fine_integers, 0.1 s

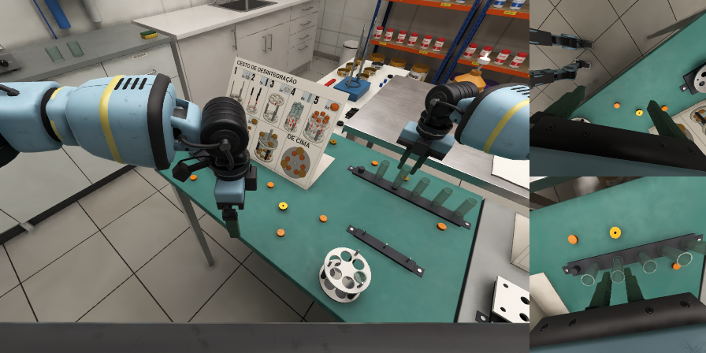R 588 -407 100, 0 0 -100, -65 -76 0, 23. L 411 59 150, 0 -1 -100, 100 -1 0, 110. Base. Head 0 47. Camera 122 0 560, 68 0 -73, 0 -100 0
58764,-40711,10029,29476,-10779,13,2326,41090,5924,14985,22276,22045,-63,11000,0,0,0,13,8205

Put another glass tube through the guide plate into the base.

58619,-40459,12284,29491,-10787,24,0,41082,5926,14987,22277,22043,-62,11000,0,6,-1,13,8205
